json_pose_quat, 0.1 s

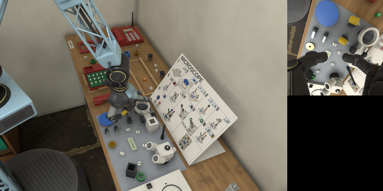R 456 -309 124, 10 1 -100, 100 0 10, 34, tips 0 -30 158, 30 125 157, 0 28 161, -30 125 157. Base. Camera 21 -802 933, 51 46 -72, 70 -71 5
{"arm": {"position": [0.456, -0.309, 0.124], "rotation": [0.031, 0.705, 0.708, 0.038], "gripper": 0.034, "thumb": [0.000, -0.030, 0.158], "index": [0.030, 0.125, 0.157], "middle": [0.000, 0.028, 0.161], "ring": [-0.030, 0.125, 0.157]}, "base": [0.000, 0.000, 0.000]}

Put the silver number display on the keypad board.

{"arm": {"position": [0.441, -0.350, 0.112], "rotation": [0.042, 0.809, 0.586, 0.030], "gripper": 0.035, "middle": [0.000, 0.028, 0.160]}}
